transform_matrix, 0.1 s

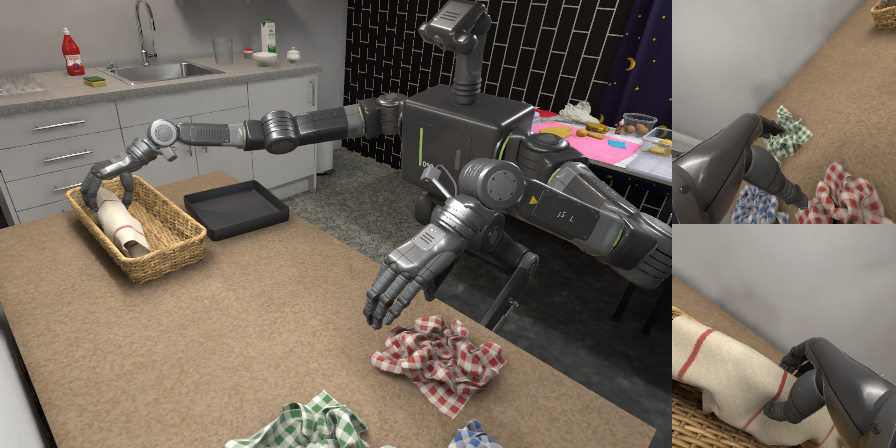R 796 -459 106, 37 0 -93, 93 1 37, 49, tips 17 5 124, 21 69 126, 4 69 126, -13 68 122, -28 63 110. L 578 275 171, 8 -2 -100, -97 23 -8, 96, tips 15 12 123, 21 -101 126, 4 -106 125, -12 -107 122, -28 -105 102. Base. Camera 1006 583 603, -59 -64 -50, -75 66 4
right matrix: -0.007 0.929 0.370 0.796 1.000 0.007 0.001 -0.459 -0.002 0.370 -0.929 0.106; gripper: 0.049; thumb: 0.017 0.005 0.124; index: 0.021 0.069 0.126; middle: 0.004 0.069 0.126; ring: -0.013 0.068 0.122; little: -0.028 0.063 0.110
left matrix: -0.229 -0.970 0.081 0.578 -0.973 0.229 -0.017 0.275 -0.002 -0.082 -0.997 0.171; gripper: 0.096; thumb: 0.015 0.012 0.123; index: 0.021 -0.101 0.126; middle: 0.004 -0.106 0.125; ring: -0.012 -0.107 0.122; little: -0.028 -0.105 0.102
base: 0.000 0.000 0.000

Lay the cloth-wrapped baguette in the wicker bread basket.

right matrix: -0.007 0.946 0.325 0.781 1.000 0.007 0.001 -0.459 -0.001 0.325 -0.946 0.096; gripper: 0.035; thumb: 0.016 0.029 0.122; index: 0.020 0.058 0.123; middle: 0.005 0.063 0.124; ring: -0.012 0.065 0.121
left matrix: -0.229 -0.970 0.081 0.578 -0.973 0.229 -0.018 0.275 -0.001 -0.083 -0.997 0.171; thumb: 0.015 0.013 0.123; index: 0.021 -0.106 0.124; middle: 0.004 -0.106 0.126
